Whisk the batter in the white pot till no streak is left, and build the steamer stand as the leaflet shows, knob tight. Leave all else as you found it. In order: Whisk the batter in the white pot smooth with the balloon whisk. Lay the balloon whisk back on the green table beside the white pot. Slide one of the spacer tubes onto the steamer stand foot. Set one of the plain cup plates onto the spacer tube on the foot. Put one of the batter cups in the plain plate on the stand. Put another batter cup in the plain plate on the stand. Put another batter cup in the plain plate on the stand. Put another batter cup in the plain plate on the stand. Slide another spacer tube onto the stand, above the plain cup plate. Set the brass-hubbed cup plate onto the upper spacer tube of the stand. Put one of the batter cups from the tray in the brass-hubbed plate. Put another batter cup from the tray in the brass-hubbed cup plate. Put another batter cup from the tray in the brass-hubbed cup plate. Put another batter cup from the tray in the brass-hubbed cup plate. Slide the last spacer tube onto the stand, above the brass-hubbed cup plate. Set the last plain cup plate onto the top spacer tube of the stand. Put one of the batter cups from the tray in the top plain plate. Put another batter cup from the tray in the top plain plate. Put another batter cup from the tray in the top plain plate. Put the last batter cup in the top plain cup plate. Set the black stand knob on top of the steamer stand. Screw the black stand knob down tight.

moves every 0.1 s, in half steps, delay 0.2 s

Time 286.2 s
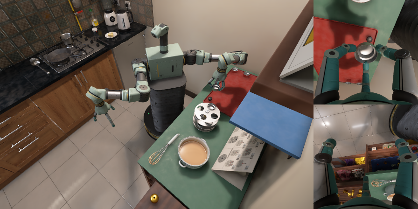C551 R402724404500600500599500517142t500418647i571541647m429541647e466685422 L595721461500600501400500505053t500535646i529483646m470483646e643690498

L396492385498524501500
L396496385498524501500
L398502388498524501500
L413514406498522501500
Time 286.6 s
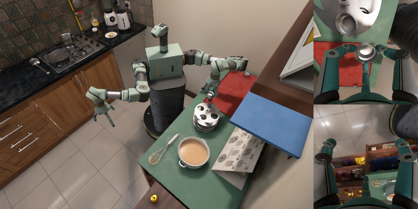C551 R401725404500600500599500517142t500418647i571541647m429541647e466685422 L580720443500600501402500518053t500535646i529483646m470483646e632686477

L431524427498518501500
L458524456
hold
hold
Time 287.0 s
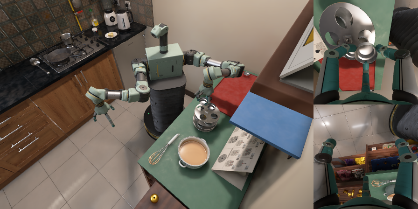C551 R401725404500600500599500517142t500418647i571541647m429541647e466685422 L567722429500600501404500528053t500535646i529483646m470483646e621686465

L498500501
hold
hold
hold
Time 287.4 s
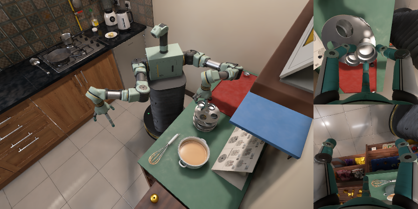C551 R401724404500600500599500517142t500418647i571541647m429541647e466685422 L565723427500600500405500530053t500535646i529483646m470483646e621687464

hold
hold
L501498504
hold
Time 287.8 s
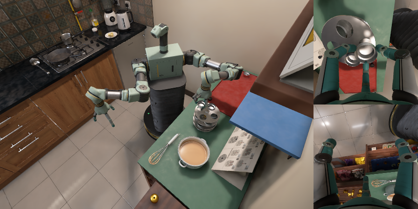C551 R401725404500600500599500517142t500418647i571541647m429541647e466685422 L565723427500600500405500530053t500535646i529483646m470483646e621687464

hold
hold
L501504502
L501512502e499516496
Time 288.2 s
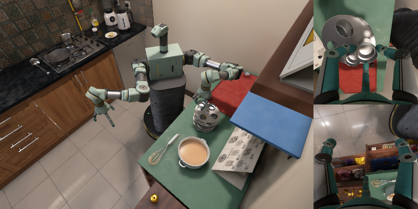C551 R401725404500600500599500517142t500418647i571541647m429541647e466685422 L566723427500600500405500530053t500535646i529483646m470483646e621687464

L501522502e498526494
L501530502t500492498i491506498m511506497
L501534502
L501534502
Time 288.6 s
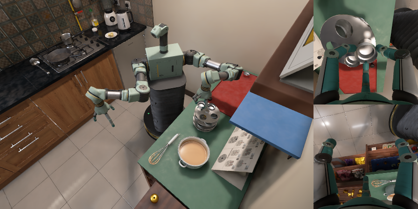C551 R401725404500600500599500517142t500418647i571541647m429541647e466685422 L566726427500600500405500530053t500535646i529483646m470483646e621690464

L501530502
L501526502
Li491505497m509506497
L499510503
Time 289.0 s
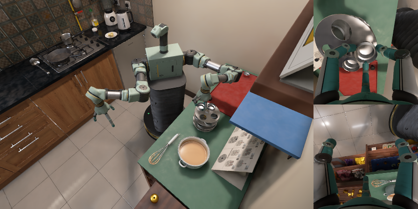C551 R401725404500600500599500517142t500418647i571541647m429541647e466685422 L566731427500600500405500530053t500535646i530484647m471483646e621693464

Lt500493498i491504497m508506497
hold
hold
Lt500492498m510506497
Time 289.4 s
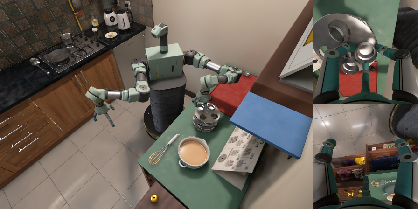C551 R401725404500600500599500517142t500418647i571541647m429541647e466685422 L566733427500600500405500530053t500535646i530483646m470483646e622694464

Lt500494498i493504498m508504498
L501496502t500498499i498501499m503501499
Lt500501500i501500500m499500500
Lt500502500i502499500m498499500
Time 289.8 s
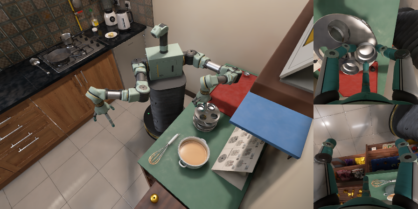C551 R401725404500600500599500517142t500418647i571541647m429541647e466685422 L566733427500600500405500530053t500535646i530483646m470483646e622694464

Lt500503500i502498500m497499500
Lt500503500i502499500
Lt500502500i503498500m498499500
hold
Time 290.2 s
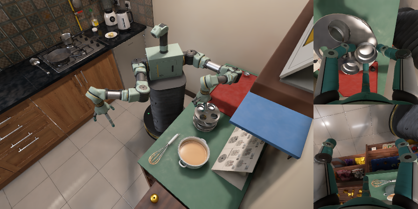C551 R401725404500600500599500517142t500418647i571541647m429541647e466685422 L566733427500600500405500530059t500538646i532482646m467482646e622694464

Lm499499500
L499488503
L501474504499500498500t500504500i503498500m497498500
L509450512499498498500
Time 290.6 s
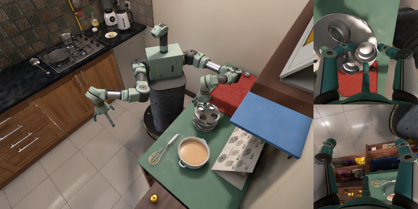C551 R401725404500600500599500517142t500418647i571541647m429541647e466685422 L566733427500600500405500530062t500539646i534480646m466481646e622694464

L523432523499494498500
L553434551500484500500
L579450578500476500500
L601470597500470500500e582500602
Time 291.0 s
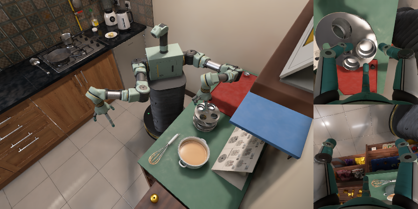C551 R401725404500600500599500517142t500418647i571541647m429541647e466685422 L568726428500600500404500529069t500543646i537479646m463479646e623688467

L612486608500470500500
L617496611500468500500
L617504611502470499500
L616510609502470499500
